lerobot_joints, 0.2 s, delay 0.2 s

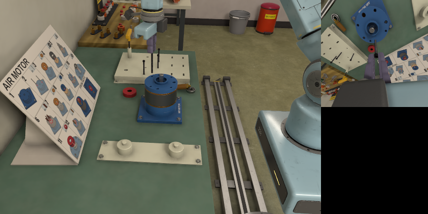R joints 64 44 63 99 -65 77 -167, 525 -203 211, 0 0 -100, 36 93 0, 8. Torso joints 585. Base. Camera 463 624 574, 3 -81 -58, -100 -5 2
{"j1.pos": 63.6, "j2.pos": 44.1, "j3.pos": 63.5, "j4.pos": 99.2, "j5.pos": -64.9, "j6.pos": 76.9, "j7.pos": -167.0, "grip.pos": 11, "t1.pos": 585.5, "forward.pos": 0.0, "left.pos": 0.0, "turn_left.pos": 0.0}

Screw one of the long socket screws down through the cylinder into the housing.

{"j1.pos": 60.8, "j2.pos": 43.8, "j3.pos": 64.8, "j4.pos": 102.2, "j5.pos": -65.1, "j6.pos": 75.5, "j7.pos": -167.3, "grip.pos": 0, "t1.pos": 585.8, "forward.pos": 0.0, "left.pos": 0.0, "turn_left.pos": 0.0}
